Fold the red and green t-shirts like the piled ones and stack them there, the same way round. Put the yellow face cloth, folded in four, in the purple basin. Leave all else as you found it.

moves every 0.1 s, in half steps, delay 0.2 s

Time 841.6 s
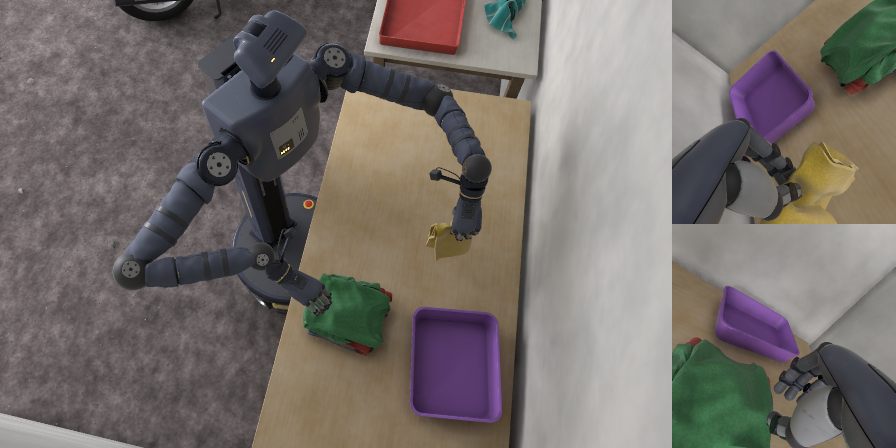C563 R483852370527595485583469454020t515529624i521565626m504565625r487565621l473566609e371799372 L579842418502599513514487598004t517467625i521448626m506448627r487452622l472451609e570811510

hold
hold
hold
hold
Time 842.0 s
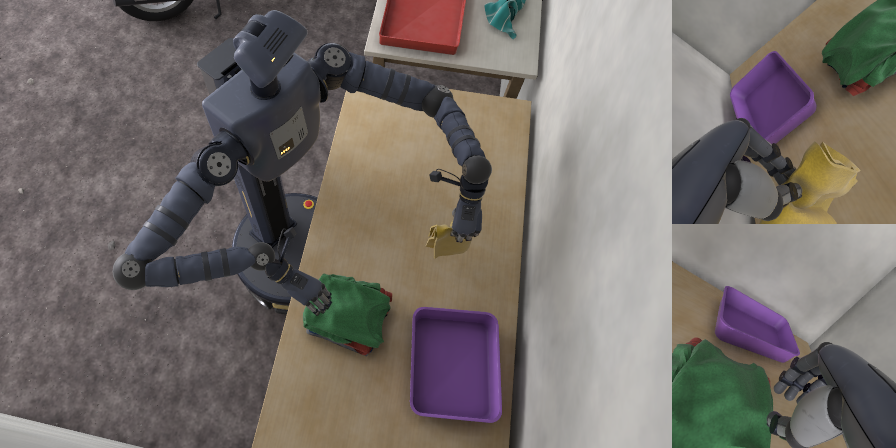C563 R483852370527595485583469454020t515529624i521565626m504565625r487565621l473566609e371799372 L579842417502599513514487598004t517467625i521448626m506448627r487452622l472451609e570811509

hold
hold
hold
hold
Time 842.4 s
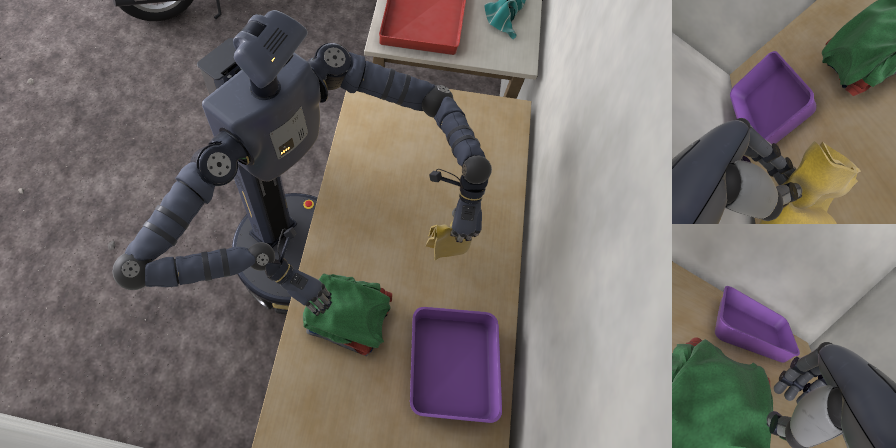C563 R483852370527595485583469454020t515529624i521565626m504565625r487565621l473566609e371799372 L579842417502599513514487598004t517467625i521448626m506448627r487452622l472451609e570811509

hold
hold
L501500503502498501500
R498500499 B500500498
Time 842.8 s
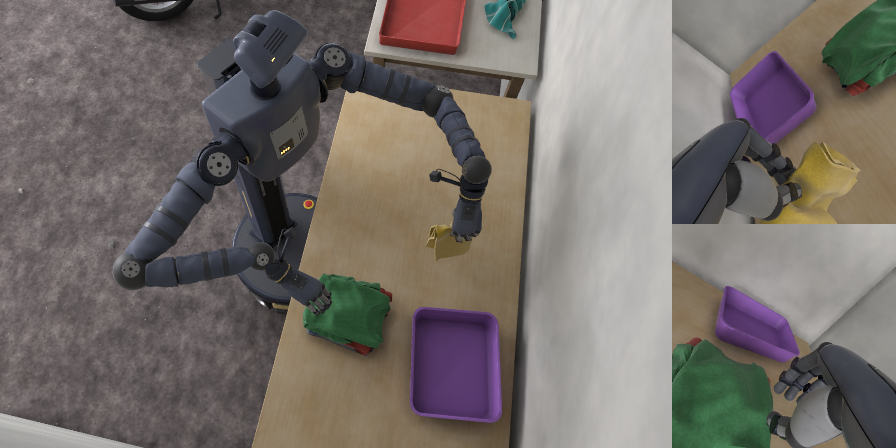C563 R483852370527595485583469454020t515529624i521565626m504565625r487565621l473566609e371799372 L579842417502599513514487598004t517467625i521448626m506448627r487452622l472451609e570811509

R496500500 L501500503 B500500496
R494500499500502500500 L501500503 B500500495
L501498505 B500500494
R496500500 L505498508500498500500 B500500493
